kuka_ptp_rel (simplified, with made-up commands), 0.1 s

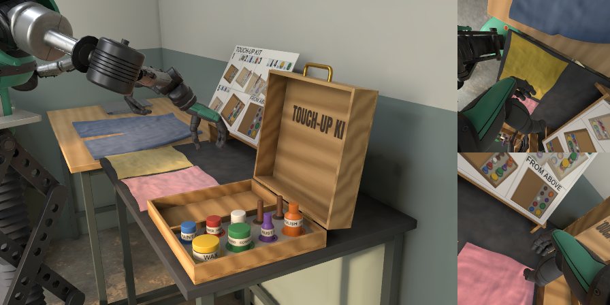R joints 18 74 -39 116 29 -67 79, 435 -374 126, 0 0 -100, 85 -52 0, 44, tips 14 17 124, 21 77 125, 4 76 125, -13 77 122, -28 79 110. L joints 47 22 -52 94 -121 81 7, 508 -36 201, 51 -72 -46, 46 -23 86, 60, tips 15 -9 124, 21 -84 126, 4 -85 125, -12 -85 122, -27 -84 111. Torso joints 384. Base. Camera -451 -1261 509, 70 64 -31, 66 -75 -3

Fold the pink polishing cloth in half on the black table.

R: PTP_REL {A1 0.30, A2 0.12, A3 -0.25, A4 -0.47, A5 0.92, A6 2.10, A7 -3.40}
R: GRIP(43.9)
L: PTP_REL {A1 -0.65, A2 -1.23, A3 0.00, A4 -0.22, A5 -0.68, A6 0.08, A7 4.48}
L: GRIP(60.0)
